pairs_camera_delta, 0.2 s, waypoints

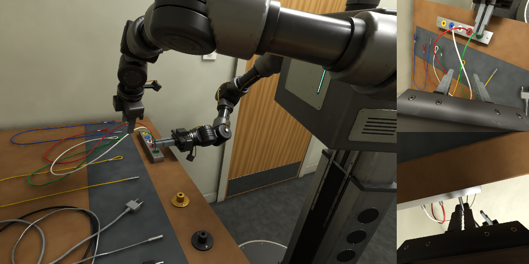R -154 44 833, -89 13 -43, 44 42 -79, 7. L -227 -26 711, -29 65 71, 45 74 -50, 43. Base. Camera 1268, 8 -90 -43

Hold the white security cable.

R: position x=+0 y=+0 z=+0 rotation rx=+0.0 ry=-0.1 rz=+0.1 grip=-7 | L: position x=-19 y=+13 z=+2 grip=-21 | base forward=+0 left=+0 turn_left=+0.0
